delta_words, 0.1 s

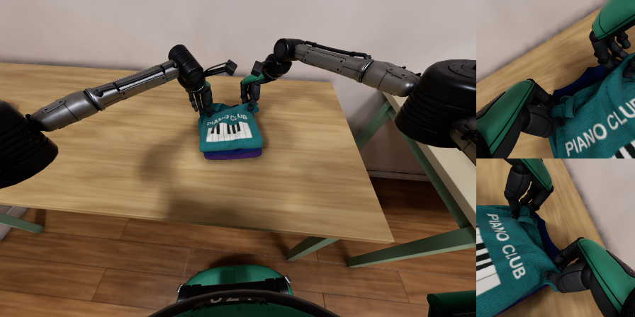R 46 397 526, -1 99 -13, -71 8 70, 2, tips 24 40 124, 21 60 127, 5 54 124, -13 51 122, -28 52 109. L -96 398 497, 9 99 -8, 12 -9 -99, 3, tips 14 -34 125, 22 -52 126, 3 -52 126, -13 -49 123, -28 -49 109. Base. Camera 466, 1 81 59, 100 -1 0

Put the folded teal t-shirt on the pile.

R down 11 away 2 tipaway 0 close 2t498540474i498469485m500492496r500500499l500500500 L left 1 down 11 away 2 tipaway 0 close 3t508452473i496528486m503516491r500501499l500500500 B500500500
